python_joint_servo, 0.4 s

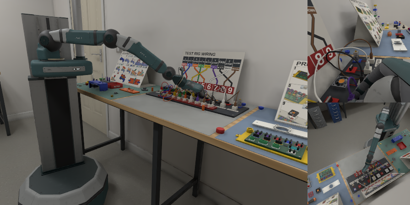R joints -54 81 44 -3 58, 528 708 44, -11 72 -69, 98 19 4, 0, tips 16 37 125, 16 57 126, 6 45 63. Torso joints 642. Base. Camera 1273 -94 297, -81 52 -27, 53 85 3
arm.servo_j([-0.944, 1.406, 0.776, -0.057, 1.021])
arm.gripper.move(0.000)
arm.move_thumb(0.016, 0.037, 0.125)
arm.move_index(0.016, 0.057, 0.126)
arm.move_middle(0.006, 0.045, 0.063)
torso.move(0.642)
base.move(0.000, 0.000, 0.000)

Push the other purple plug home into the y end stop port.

arm.servo_j([-0.942, 1.414, 0.785, -0.066, 1.019])
arm.move_thumb(0.019, 0.065, 0.112)
arm.move_index(0.021, 0.029, 0.112)
